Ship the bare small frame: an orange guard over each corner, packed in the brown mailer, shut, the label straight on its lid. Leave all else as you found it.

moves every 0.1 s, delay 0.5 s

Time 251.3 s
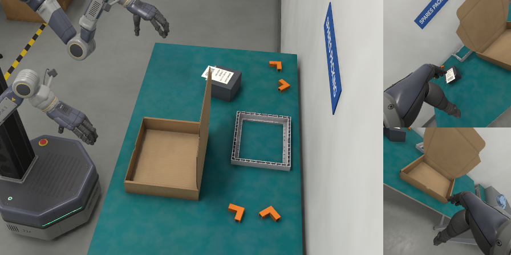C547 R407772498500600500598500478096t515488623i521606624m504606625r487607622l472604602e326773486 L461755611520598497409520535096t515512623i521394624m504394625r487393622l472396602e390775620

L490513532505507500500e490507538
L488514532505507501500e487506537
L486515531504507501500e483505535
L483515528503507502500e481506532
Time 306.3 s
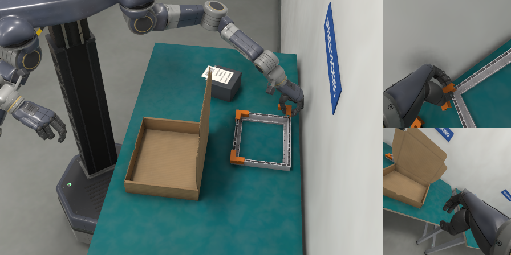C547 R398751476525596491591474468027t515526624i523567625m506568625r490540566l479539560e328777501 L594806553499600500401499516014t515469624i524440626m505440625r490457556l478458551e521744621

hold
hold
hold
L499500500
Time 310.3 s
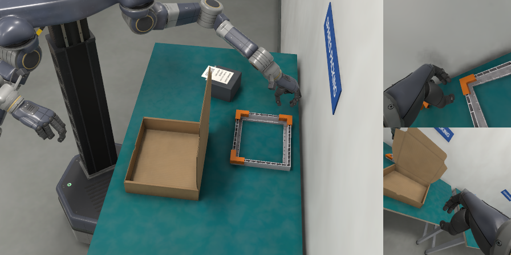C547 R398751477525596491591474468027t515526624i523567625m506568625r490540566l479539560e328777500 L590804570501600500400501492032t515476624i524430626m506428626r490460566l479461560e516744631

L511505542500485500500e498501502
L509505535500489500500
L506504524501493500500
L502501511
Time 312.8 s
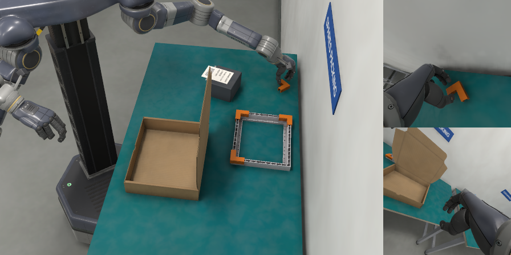C547 R398751477525596491591474468027t515526624i523567625m506568625r490540566l479539560e328777500 L596815613500600500418500443031t515476624i524430626m506430626r490460566l479461560e508749639

L499499500t500495500i500506500m500506500
Li500506500
Lt500495500i500506500m500506500
Lt500496500i500506500m500506500
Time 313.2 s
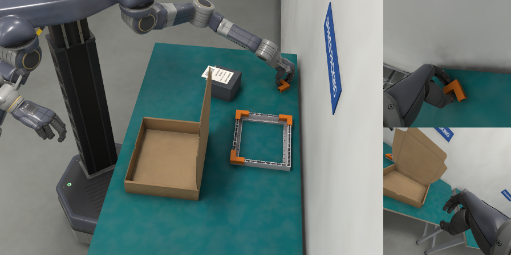C547 R398751477525596491591474468027t515526624i523567625m506568625r490540566l479539560e328777500 L596818613500600500418500443031t515476624i524430626m506430626r490460566l479461560e508750638

Lt500496500i500506500m500506500
Lt500499499i500502499m500501499
Lt501492498i499504498m500503498r500500499l500500499
Lt502485496i499506498m499506497r500500497l500500497
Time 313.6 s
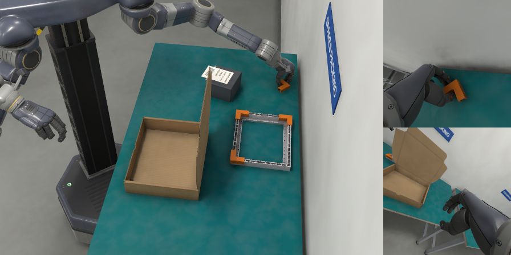C547 R398751477525596491591474468027t515526624i523567625m506568625r490540566l479539560e328777500 L596818613500600500418500443021t515472624i524436626m506436626r490460566l479461560e508750638

Lt502481494i498508497m499508496l501500497
Lt502483494r500500497
Lt502483495i498510497m500509497r500500497l501499497
Lm500509497
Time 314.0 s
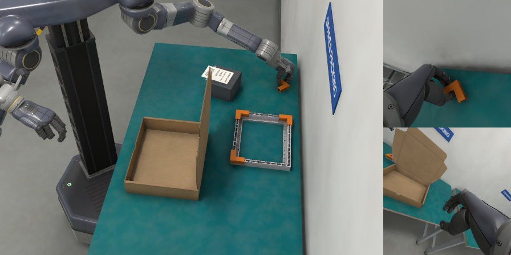C547 R398751477525596491591474468027t515526624i523567625m506568625r490540566l479539560e328777500 L596818613500600500418500443017t515471625i524440626m506439626r490460566l479461560e508750638

Lr500500497
Lr500500497l500500498
L499497500
L499487500t502482494r500499497l500500498
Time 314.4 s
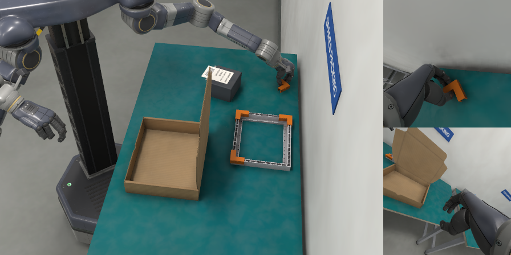C547 R398751477525596491591474468027t515526624i523567625m506568625r490540566l479539560e328777500 L596818613500600500418500443014t515469624i523439625m506440625r490460563l479461557e508750638

L498475498
L491476483499503500500
L483483466499507500500r499499499l500499499e501493502
L481488456500510500500e504495497
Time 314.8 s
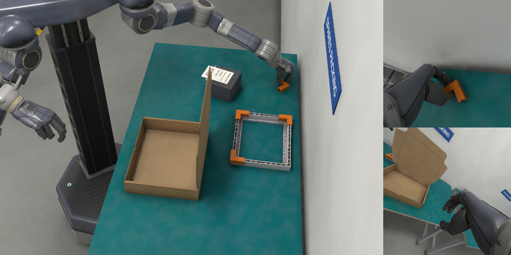C547 R398751477525596491591474468027t515526624i523567625m506568625r490540566l479539560e328777500 L596818613500600500418500443014t515469624i523440626m506440626r490460560l479460553e508750638

L482491453500511500500e507497493
L484492452500511501500r500499499l500499499
L486491452500510501500
L489490451499510500500
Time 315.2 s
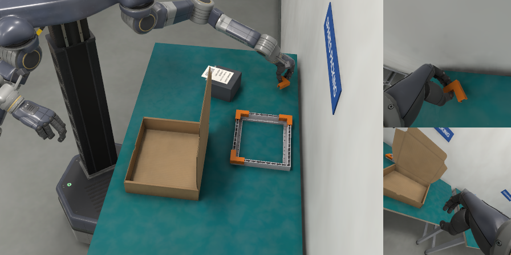C547 R398751477525596491591474468027t515526624i523567625m506568625r490540566l479539560e328777500 L594810607500600500416500446014t515469624i523440626m506440626r490459557l479460552e508747640

L491491451499511500500e515496479
L493491451500511500500e516495476
L495492450500511500500e516495473
L497493449499511500500e516496469
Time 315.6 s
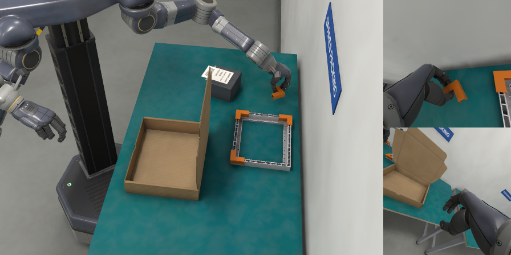C547 R398751476525596491591474468027t515526624i523567625m506568625r490540566l479539560e328777500 L586806586500600500408500460014t515469624i523440626m506440626r490458557l478459551e511746637

L499494450499510500500e515497466
L500496450500510500500e513498464
L502498450500511499500e511498463
L504500450500510499500e509498460
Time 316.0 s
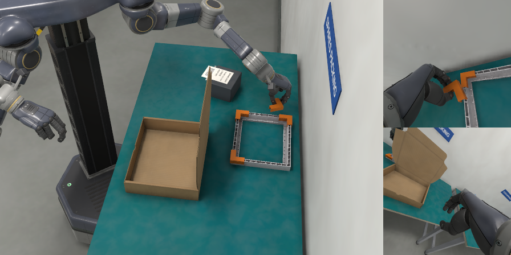C547 R398751476525596491591474468027t515526624i523567625m506568625r490540566l479539560e328777501 L583802561499600500402499478014t515469624i523440626m506440626r490458556l478458551e519744625

L504502450500509500500e507498457
L505504450500509500500e503499457
L506506451499509499500e500501456
L506509456499508499500e497503457
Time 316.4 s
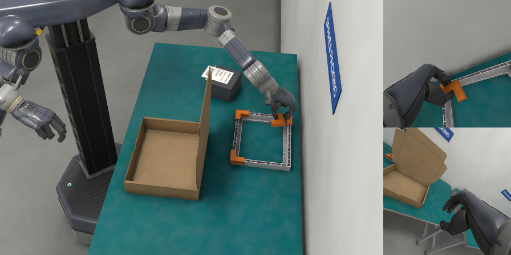C547 R398751476525596491591474468027t515526624i523567625m506568625r490540566l479539560e328777500 L583801538499600500400499494014t515469624i523440626m506440626r490458556l478458551e525742609

L505513463499507499500t501483495e495504460
L503516478499504499500e494506474
L501516494
L500510501
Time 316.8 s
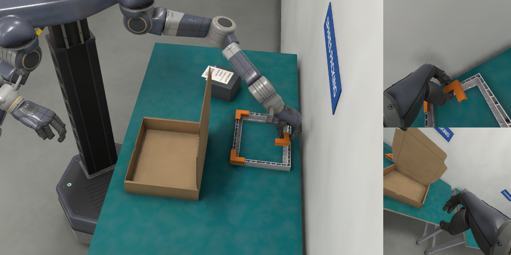C547 R398751476525596491591474468027t515526624i523567625m506568625r490540566l479539560e328777500 L585802518499600501400499507014t515469624i523440626m506440626r490458556l478458551e526742595

L500503502
L499500502500500500500
hold
hold
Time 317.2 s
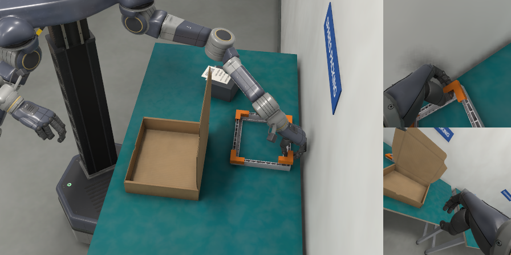C547 R398751476525596491591474468027t515526624i523567625m506568625r490540566l479539560e328777501 L587810504500600500401500515014t514469624i523440626m506440626r490458556l478458551e524744578

L499501501
L499503501500499500500
L499505501500498500500
L499505501
L499505500
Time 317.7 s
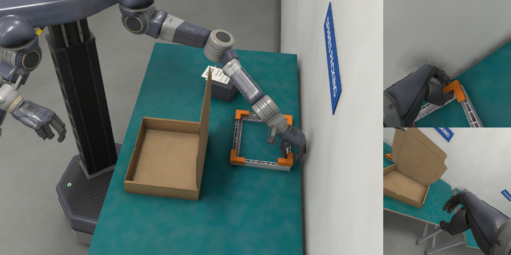C547 R398751476525596491591474468027t515526624i523567625m506568625r490540566l479539560e328777501 L587811505500600500401500515014t514469624i523440626m506440626r490458556l478458551e524745578

L499504500
L499504501
L499505501
hold
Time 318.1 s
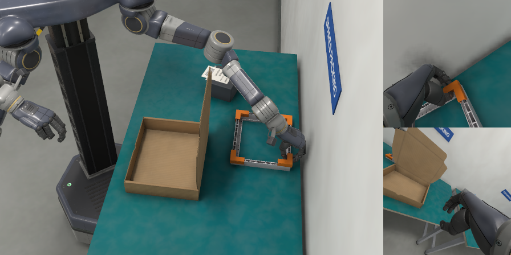C547 R398751476525596491591474468027t515526624i523567625m506568625r490540566l479539560e328777501 L587812505500600500401500513014t514469624i523440626m506440626r490458556l478458551e523746577

Lt501484495i499508497m499507497
L499500501t501493498i500504499m500503499
Lt500501500i500499500m500499500
Lt500502500i500498500m500498500
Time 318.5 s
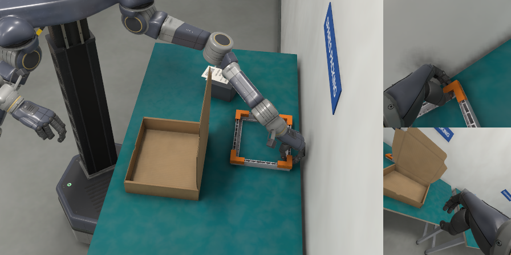C547 R398751476525596491591474468027t515526624i523567625m506568625r490540566l479539560e328777501 L587815505500600500401500513014t514469624i523440626m506440626r490458556l478458551e523747577

Lt500503500i499497500m500497500
Lt500504500i499496500m500496500
Lt500505500i500493500m500494500r500502502l500501501
Lt501502500i500495500r500502506l500502505
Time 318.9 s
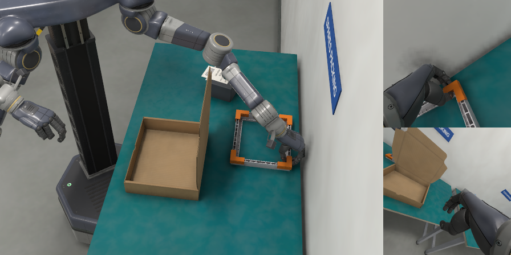C547 R398751476525596491591474468027t515526624i523567625m506568625r490540566l479539560e328777501 L587816505500600500401500513015t514470624i524440626m506440626r490458556l478458551e523747576

Ll500502504
Ll501501506
Lr500500502
Lr500500502l501500504
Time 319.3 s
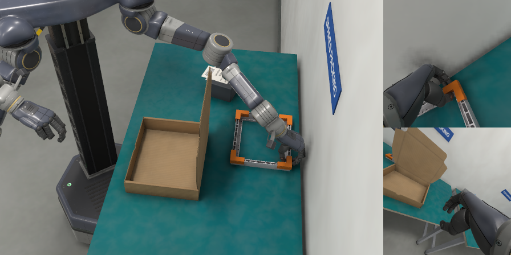C547 R398751476525596491591474468027t515526624i523567625m506568625r490540566l479539560e328777501 L587816505500600500401500513021t514473624i523437626m506436626r490458556l478458551e523747576

Lr500500502l500500502
Lr500500502
Lr500500502l500500501
L499498501r500500502
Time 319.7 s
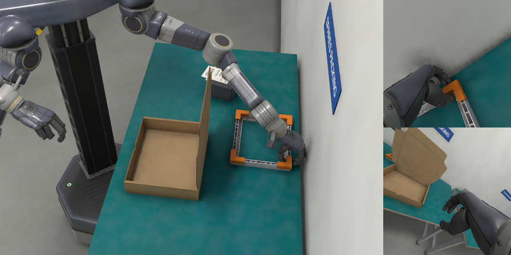C547 R398751476525596491591474468027t515526624i523567625m506568625r490540566l479539560e328777501 L587816505500600500401500513028t515475624i523432626m506432626r490460562l478461555e523747576

L499489501500501500500
L498477501500502500500t500499500i501501500m500501500
L495476500500507500500
L492485500500513500500
L490492500500517500500e503498518
L489495500500518500500e503498517
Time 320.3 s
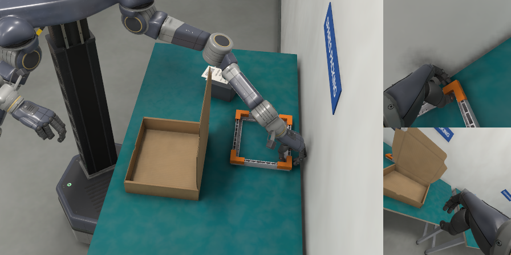C547 R398751476525596491591474468027t515526624i523567625m506568625r490540566l479539560e328777501 L587816505500600500401500513028t515475624i523432626m506432626r490460565l478461560e523747576

L489496499500518500500
L489496499500517500500
L490496500499517500500
L490497500499518500500
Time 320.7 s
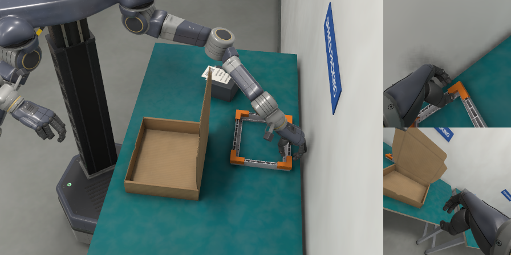C547 R398751476525596491591474468027t515526624i523567625m506568625r490540566l479539560e328777501 L585807505500600500403500524026t515474624i524433626m506433626r490460566l479461560e525745582

L489498500500518500500
L489498500500517500500
L490498500500517500500e500500506
L490497500500518500500
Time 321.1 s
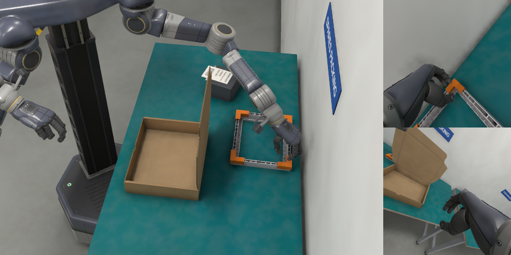C547 R398751476525596491591474468027t515526624i523567625m506568625r490540566l479539560e328777500 L581806504500600501413500550026t515474624i524433626m506433626r490460566l479461560e526745589

L489497499500518500500
L489499500500518501500
L490499500500518500500
L489499500500517500500
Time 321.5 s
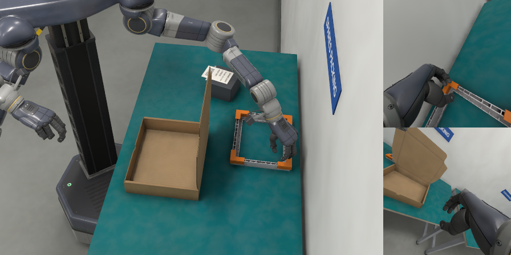C547 R398751476525596491591474468027t515526624i523567625m506568625r490540566l479539560e328777500 L576805504501600500430501571026t515474624i524433626m506433626r490460566l479461560e525746594

L489500500500517500500
L489500500500518500500
L489500500500518500500e500501494
L489500500500518500500e501499492
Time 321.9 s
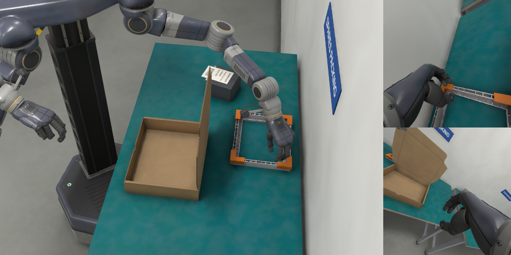C547 R398751476525596491591474468027t515526624i523567625m506568625r490540566l479539560e328777500 L572804503500600500452500588026t515474624i524433626m506433626r490460566l479461560e525747596

L490500500500517500500
L490501499500516500500
L491502500500514500500
L493501500500512500500
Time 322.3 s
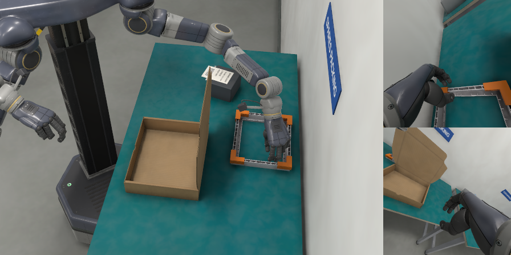C547 R398751476525596491591474468027t515526624i523567625m506568625r490540566l479539560e328777500 L567804503500600500481500598026t515474624i524433626m506433626r490460566l479461560e524750595

L495501500500507500500
L498500501500503500500
L499499501
hold
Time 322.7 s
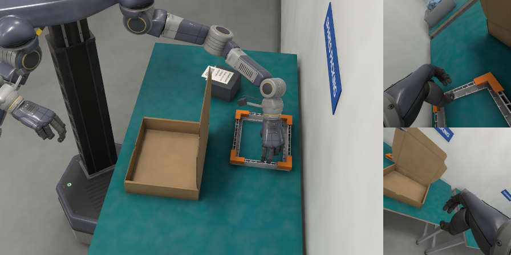C547 R398751476525596491591474468027t515526624i523567625m506568625r490540566l479539560e328777500 L563805503500600500503500600026t515474624i524433626m506433626r490460566l479461560e524750593

hold
L499505501
L499513501
L499517501
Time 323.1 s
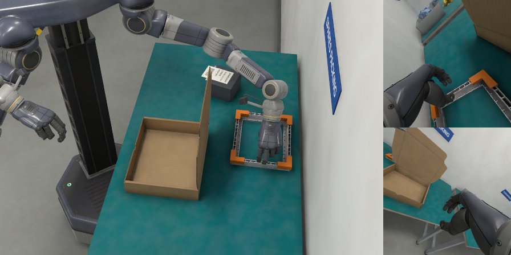C547 R398751476525596491591474468027t515526624i523567625m506568625r490540566l479539560e328777500 L561806503500600500516500599026t515474624i524433626m506433626r490460566l479461560e524751590

L500517501
L500515501
L499511501
L499507501
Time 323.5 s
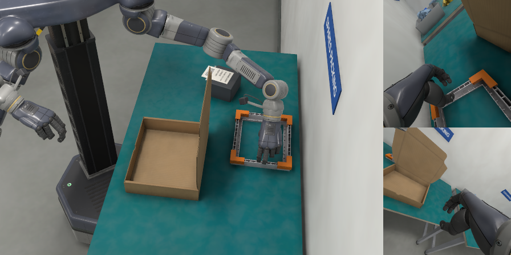C547 R398751476525596491591474468027t515526624i523567625m506568625r490540566l479539560e328777500 L561806503500600500516500599026t515474624i524433626m506433626r490460566l479461560e523751590

hold
L499499500
Lt500499500i500503500m500503500
Lt500495500i500507500m500506500
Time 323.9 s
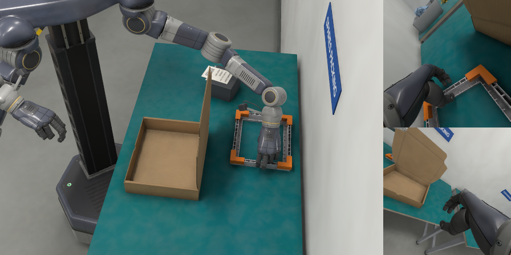C547 R398751476525596491591474468027t515526624i523567625m506568625r490540566l479539560e328777500 L561815503500600500516500599026t515474624i524433626m506433626r490460566l479461560e522755588

hold
Lt500495500i499507499m500506499
Lt500496500i499507499m500506499
Lt500496500i500506500m500506500
Lt500496500i501500500m500505500
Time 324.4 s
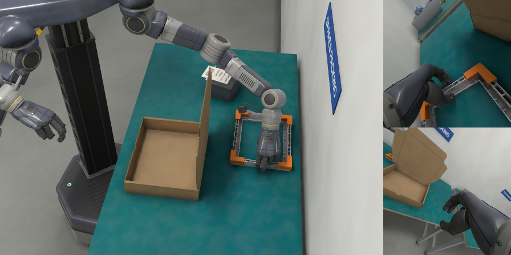C547 R398751476525596491591474468027t515526624i523567625m506568625r490540566l479539560e328777500 L561816503500600500516500599025t515474624i524433626m506433626r490460566l479461560e521756588

Lt499500500i500499500m500505500
Lt500492497i499505498m500503498
Lt502480492i497512496m499508495r500500497l500500498
Lt504469487i497516494m499513492l501500497
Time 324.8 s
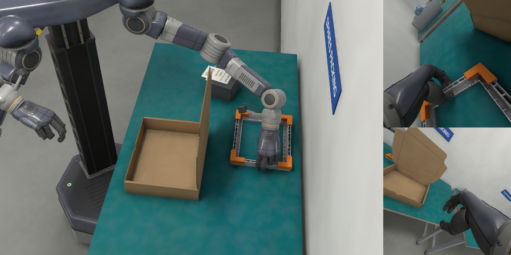C547 R398751476525596491591474468027t515526624i523567625m506568625r490540566l479539560e328777500 L561816503500600500516500599010t515467624i524442626m506442625r490460566l479461560e521756588

Lt504470487i497515494r500500497
Lm499513493r500500497l501499497
Lr500500497
Ll500500498
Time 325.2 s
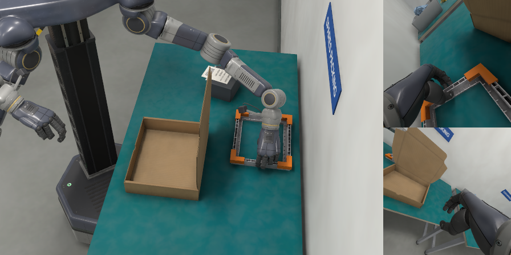C547 R398751476525596491591474468027t515526624i523567625m506568625r490540566l479539560e328777500 L561816503500600500516500599008t515467625i524443625m506444626r490460566l479461560e521755588

Lr500500497l500500498
L499493500501500500500
L499484500503500499500r500499497l500499498e505487499
L499476500504500499500e507482499
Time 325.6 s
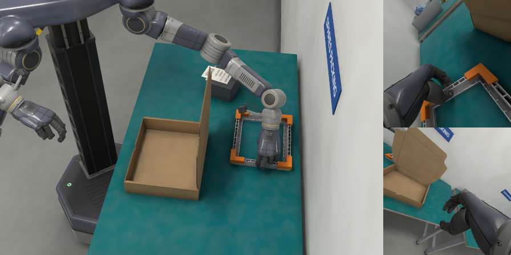C547 R398751476525596491591474468027t515526624i523567625m506568625r490540566l479539560e328777500 L561816503500600500515500599005t515465624i525445625m507445625r490460563l479460557e521756588

L499471500505499499500e507481498
L499469500505499499500t504470486r500499499l500499498e507481497
L499466501505498499500e507479497
L499464501505496500500e506478497
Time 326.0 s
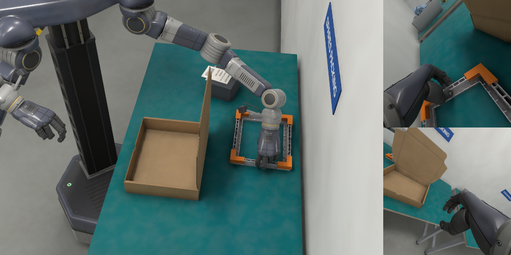C547 R398751476525596491591474468027t515526624i523567625m506568625r490540566l479539560e328777501 L561814502500600501515499599005t515465624i525445625m505445625r490460559l479460554e522753588

L499464502505495500500m500511495r499499499e505478497
L499465502504495500500e504479498
L500465502502494499500e504481500
L500470502501494500500e502485502
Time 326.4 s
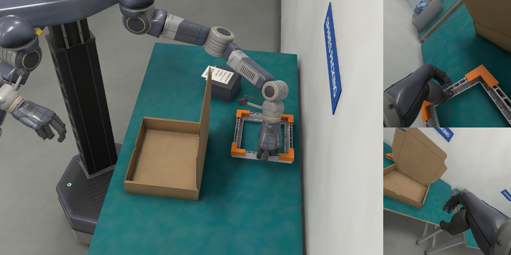C547 R398751476525596491591474468027t515526624i523567625m506568625r490540566l479539560e328777500 L561802503501600508514492599006t515467625i524446625m505446624r490459557l478459552e525745588

L499475502501495500500e502486500
L499484501501497500500
L499493501
hold
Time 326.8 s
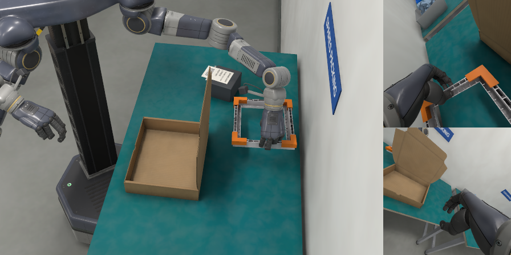C547 R398751476525596491591474468027t515526624i523567625m506568625r490540566l479539560e328777501 L561788503501599513508487599005t515467625i524447625m506446624r490458556l478458551e527738589

hold
hold
hold
hold
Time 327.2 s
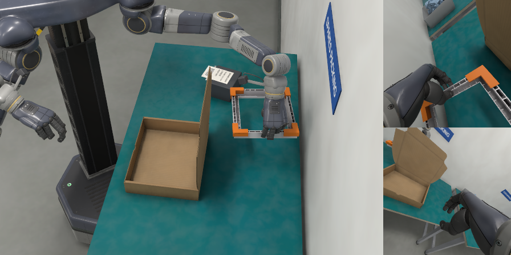C547 R398751476525596491591474468027t515526624i523567625m506568625r490540566l479539560e328777500 L561778504500599514500486599006t515467625i525447625m506446624r490458556l478458551e528732590

L498499501
hold
Li496514494m500510496r500499499
hold
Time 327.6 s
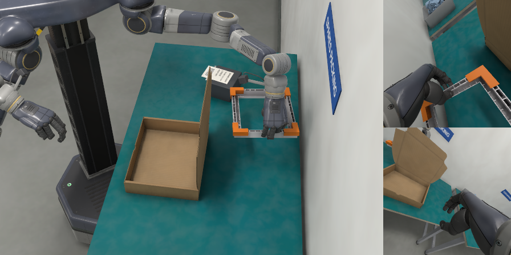C547 R398751476525596491591474468027t515526624i523567625m506568625r490540566l479539560e328777500 L562778504500599514500486599006t515467625i525447625m506446624r490458556l478458551e528732590

hold
hold
hold
hold
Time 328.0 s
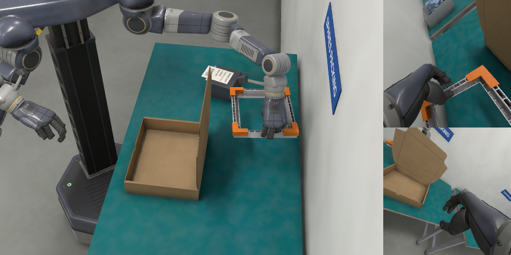C547 R398751476525596491591474468027t515526624i523567625m506568625r490540566l479539560e328777500 L561778504500599514500486599006t515467625i525447625m506446624r490458556l478458551e528732590

hold
hold
hold
hold
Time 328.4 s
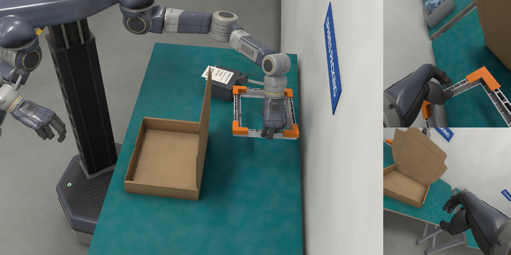C547 R398751476525596491591474468027t515526624i523567625m506568625r490540566l479539560e328777500 L561778504500599514500486599006t515467625i525447625m507446625r490457556l478458551e528732590

B500498503
B501494511
B502489522
B503483532
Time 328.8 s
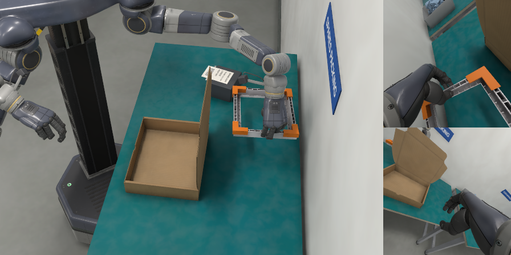C547 R398751476525596491591474468027t515526624i523567625m506568625r490540566l479539560e328777500 L561778504500599514500486599006t515467625i525447625m507446625r490457556l478458551e528732590

Lt505468485 B504478541
B506474550
B507470557
B508467563
